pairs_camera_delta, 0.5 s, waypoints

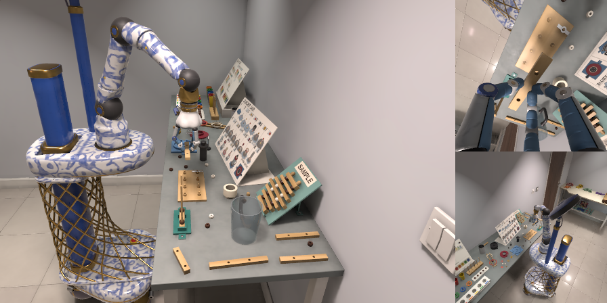R -143 -14 1104, -5 89 45, 99 -2 16, 12, tips 0 -22 147, 5 7 144, -8 7 143. Base. Camera 701, 5 -89 -45

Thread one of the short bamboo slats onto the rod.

position x=+11 y=+75 z=-154 rotation rx=-1.0 ry=+0.0 rz=+1.1 grip=-12 thumb thumb_x=+0 thumb_y=+10 thumb_z=-4 index index_x=-4 index_y=-6 index_z=-3 middle middle_x=+3 middle_y=-5 middle_z=-3 | base forward=+0 left=+0 turn_left=+0.0
